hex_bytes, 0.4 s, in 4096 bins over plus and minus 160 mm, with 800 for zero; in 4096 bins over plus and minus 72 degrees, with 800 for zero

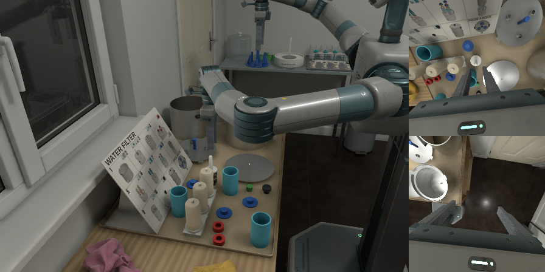R 269 388 1654, 0 100 -1, 25 1 97, 128. L 12 604 1046, 1 100 0, 25 0 97, 34. Base. Camera 790, -1 48 88, 100 3 0

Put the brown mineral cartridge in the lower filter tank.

80A8128038008008000008197F08C3800800800BB0800800800
